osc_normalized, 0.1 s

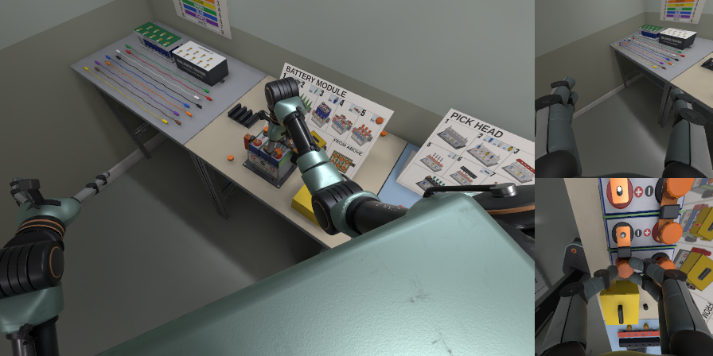R 558 -252 158, 0 0 -100, 48 -88 0, 13, tips 0 -16 145, 12 14 146, -12 14 146. L 531 283 348, 93 4 -37, -5 -97 -25, 126, tips 0 75 145, 12 -74 147, -12 -74 147. Base. Camera 116 -26 800, 47 -20 -86, -39 -92 0

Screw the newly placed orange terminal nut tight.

[0.000, 0.000, 0.000, 0.000, 0.000, 0.000, 1.00, 0.000, 0.000, 0.000, 0.000, 0.000, 0.000, 0.000, -0.007, 0.001, 0.000, 0.000, 0.000, 0.000, 0.000, 0.000, -1.00, 0.000, 0.000, 0.000, 0.000, 0.000, 0.000, 0.000, 0.000, 0.000, 0.000, 0.000, 0.000]
